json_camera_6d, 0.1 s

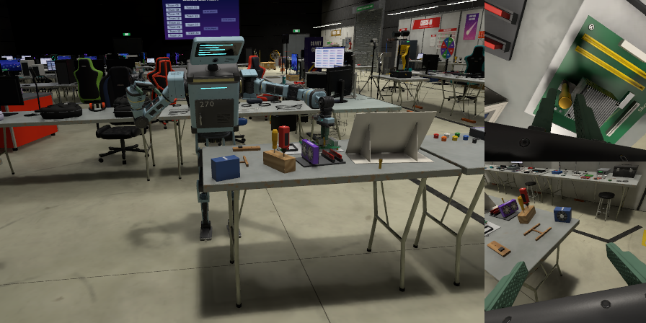R -552 -411 2175, 60 55 -58, -72 5 -69, 110. L 491 -145 2148, 3 95 30, -40 -27 88, 25. Base. Camera 611, -2 -95 -30
{"right": {"position": [-0.552, -0.411, 2.175], "rotation": [0.348, -0.834, -0.427, -0.720, 0.054, -0.692], "gripper": 0.110}, "left": {"position": [0.491, -0.145, 2.148], "rotation": [-0.917, 0.144, -0.373, -0.399, -0.269, 0.877], "gripper": 0.025}, "base": [0.000, 0.000, 0.000]}

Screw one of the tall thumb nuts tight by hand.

{"right": {"position": [-0.552, -0.411, 2.175], "rotation": [0.348, -0.834, -0.428, -0.720, 0.054, -0.692], "gripper": 0.110}, "left": {"position": [0.491, -0.145, 2.148], "rotation": [-0.628, 0.252, -0.736, -0.778, -0.173, 0.604], "gripper": 0.025}, "base": [0.000, 0.000, 0.000]}
